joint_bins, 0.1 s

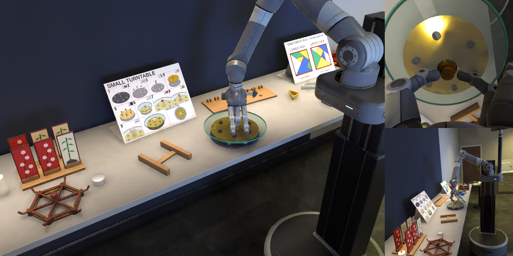R joints 82 55 21 110 -47 28 -107, 282 -427 81, 3 5 -100, 38 92 5, 35, tips 0 -30 158, 30 125 157, 0 28 160, -30 125 157. Torso joints 950. Base. Camera 1101 822 972, -36 -77 -53, -89 45 -4

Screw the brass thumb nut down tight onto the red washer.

127 128 127 128 129 127 131 49 128 131 128 128 128 128 128 125 128 128 128 128 128 128 128 128
